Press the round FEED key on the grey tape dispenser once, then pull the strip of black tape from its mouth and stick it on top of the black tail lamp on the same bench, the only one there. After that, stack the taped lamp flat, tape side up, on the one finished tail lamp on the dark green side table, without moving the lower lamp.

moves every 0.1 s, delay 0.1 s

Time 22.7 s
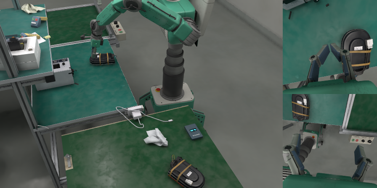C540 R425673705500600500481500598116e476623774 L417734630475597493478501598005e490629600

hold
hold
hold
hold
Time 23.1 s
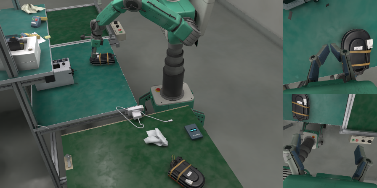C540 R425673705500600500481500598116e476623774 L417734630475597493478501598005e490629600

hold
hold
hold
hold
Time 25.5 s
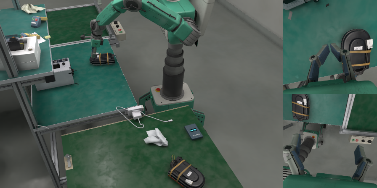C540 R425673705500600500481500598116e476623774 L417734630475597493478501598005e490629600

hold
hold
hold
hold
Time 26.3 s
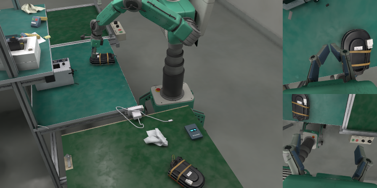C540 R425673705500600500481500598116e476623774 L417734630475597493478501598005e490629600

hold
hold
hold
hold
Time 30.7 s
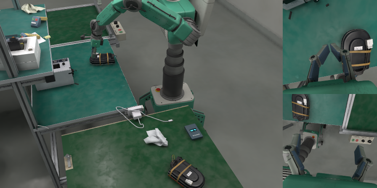C540 R425673705500600500481500598116e476623774 L417734630475597493478501598005e490629600

hold
hold
hold
hold
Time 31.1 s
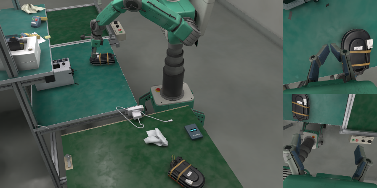C540 R425673705500600500481500598116e476623774 L417734630475597493478501598005e490629600

hold
hold
hold
hold
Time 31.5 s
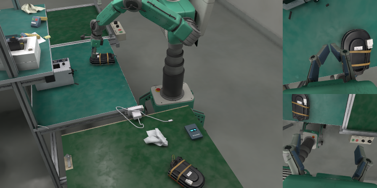C540 R425673705500600500481500598116e476623774 L417734630475597493478501598005e490629600

hold
hold
hold
hold
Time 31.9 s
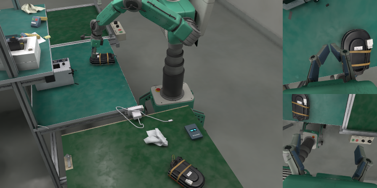C540 R425673705500600500481500598116e476623774 L417734630475597493478501598005e490629600

hold
hold
hold
hold
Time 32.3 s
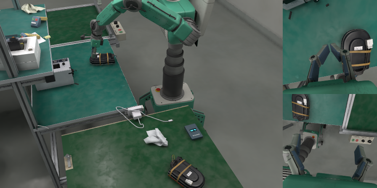C540 R425673705500600500481500598116e476623774 L417734630475597493478501598005e490629600

hold
hold
hold
hold
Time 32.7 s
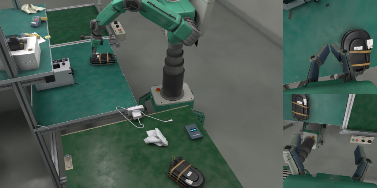C540 R425673705500600500481500598116e476623774 L417734630475597493478501598005e490629600

hold
hold
hold
hold
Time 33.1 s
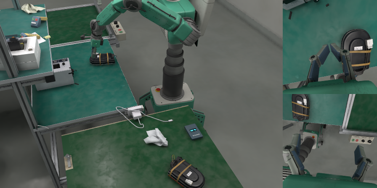C540 R425673705500600500481500598116e476623774 L417734630475597493478501598005e490629600

hold
hold
hold
hold
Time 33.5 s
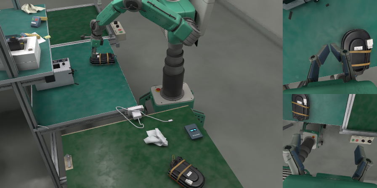C540 R425673705500600500481500598116e476623774 L417734630475597493478501598005e490629600

hold
hold
hold
hold
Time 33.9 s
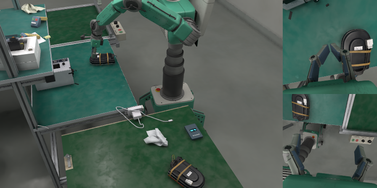C540 R425673705500600500481500598116e476623774 L417734630475597493478501598005e490629600

hold
hold
hold
hold
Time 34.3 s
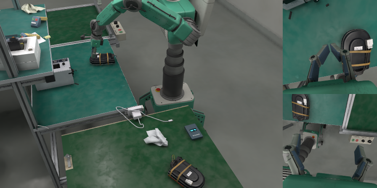C540 R425673705500600500481500598116e476623774 L417734630475597493478501598005e490629600

hold
L497502491500502502515
L493506482500505504500
L488512470500508507500
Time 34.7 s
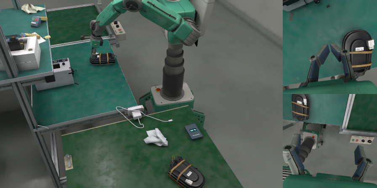C540 R425673706500600500481500598116e476623774 L416735626472596494481501598006e489629598

L484515462500510509500
L482516459501511510500
L482515459501512510500
L483516459500512509500
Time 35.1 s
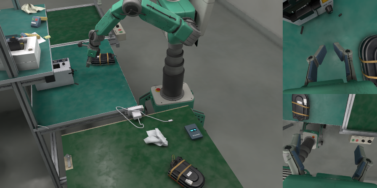C540 R425673705500600500481500598116e476623773 L409741613461592499494499600020e488631592

L483516458500511509500
L483516458500511510500
L483514460500511510500
L486511468500509508500
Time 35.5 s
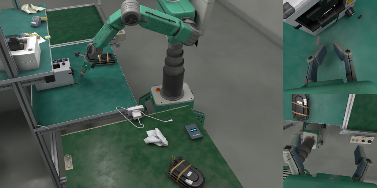C540 R425673705500600500481500598116e476623774 L402748596450586507511499599020e486638580

L491508477500506506500
L496503489
L500499496
hold
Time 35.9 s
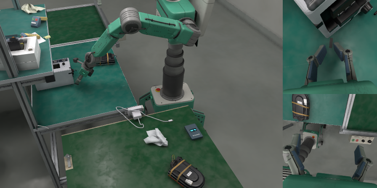C540 R425673705500600500481500598116e476623774 L398752588445583511519500598020e485645571

hold
hold
hold
L501499501
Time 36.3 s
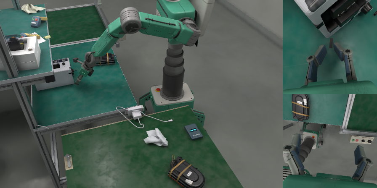C540 R425673705500600500481500598116e476623774 L398752588445583510518500598020e485644571

L501499502
hold
hold
L502498500
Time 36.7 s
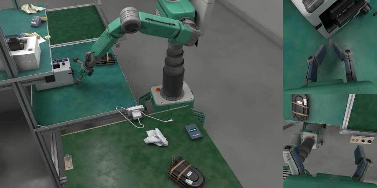C540 R425673705500600500481500598116e476623774 L398752588445583510518500598020e485644571

hold
hold
hold
L500501501500504500500
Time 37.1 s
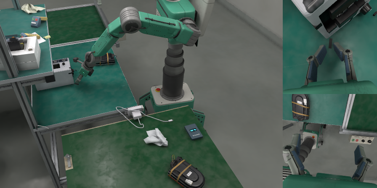C540 R425673705500600500481500598116e476623774 L398752588445583510518500598020e485644571

L499504501500508500500
L497507498500511500500e505536455
L496507498500512500500
L497506497501510501500
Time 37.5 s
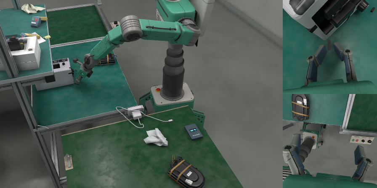C540 R425673705500600500481500598116e476623774 L396754589447583517532500595020e487655557

L499504500501507501500
L499505501
L499505502
hold
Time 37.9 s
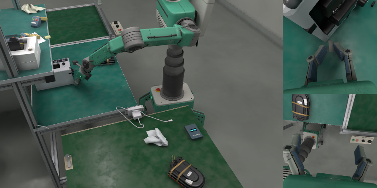C540 R425673705500600500481500598116e476623774 L395757588448583521537500593020e488660553

hold
L501501501
L501501501500500500490
L501501501500500500490
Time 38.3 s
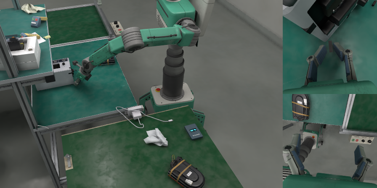C540 R426673705500600500481500598116e476623774 L395757588448583521537500593020e487661553

L501501501500500500490
hold
L501501501500500500490
L501500501500500500495
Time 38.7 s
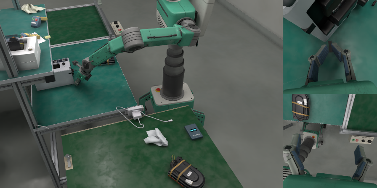C540 R426673705500600500481500598116e476623774 L395757588448583521537500593008e487661553

hold
hold
hold
hold
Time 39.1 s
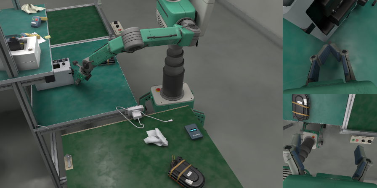C540 R425673705500600500481500598116e476623774 L395757588448583521538500593002e487661553

hold
hold
hold
hold
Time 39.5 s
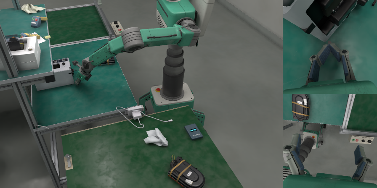C540 R425673705500600500481500598116e476623774 L395757588448583521538500593002e487661553

hold
hold
hold
hold
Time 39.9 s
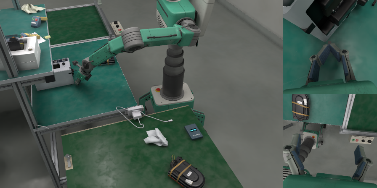C540 R425673705500600500481500598116e476623774 L395757588448583521538500593002e487661553

hold
hold
hold
hold
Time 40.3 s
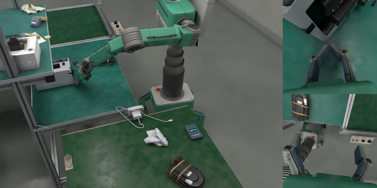C540 R425673705500600500481500598116e476623774 L395757588448583521538500593002e487661553

hold
hold
hold
hold
